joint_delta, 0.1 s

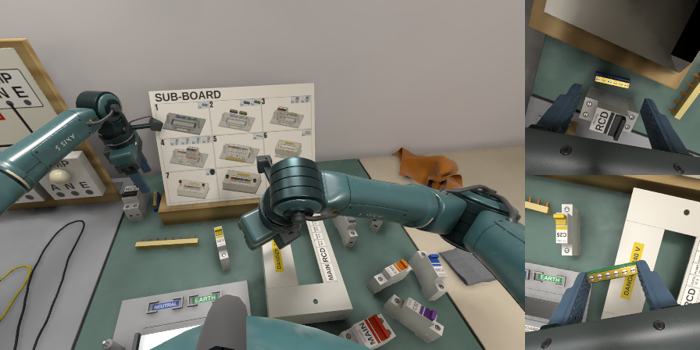R joints 58 29 -70 128 -130 101 61, 372 -48 137, 32 13 -94, 41 -91 1, 56. L joints 70 29 -61 57 -110 92 123, 604 242 105, 2 -10 -99, -98 -18 -1, 71. Torso joints 457. Base. Head -7 43. Camera 112 -11 540, 73 -9 -68, -13 -99 0

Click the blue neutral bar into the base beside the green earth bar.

R561388372475464500732490 L499500500500500499500500 B500500500 E500500
